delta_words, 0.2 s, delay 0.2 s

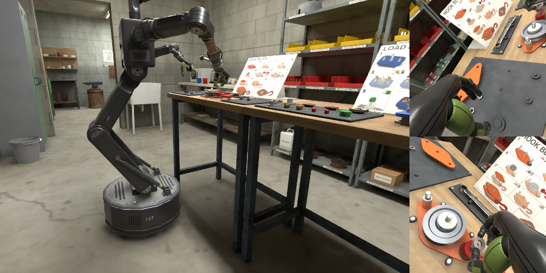R 90 73 1429, -8 99 8, 65 -1 76, 12, tips 18 28 107, 17 64 108, 6 45 63, -10 42 56, -22 42 51. L -134 -4 1797, 0 100 -1, -100 0 6, 51, tips 15 -14 125, 24 -79 125, 6 -80 126, -10 -40 66, -21 -39 60. Base. Camera 996, 0 26 96, 100 -1 0

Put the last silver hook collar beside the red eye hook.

R right 2 down 10 close 12t500505498i501493497m500499500r500500500l500500500 L right 0t500500500i500500500m500499500r500500500l500500500 B500500500
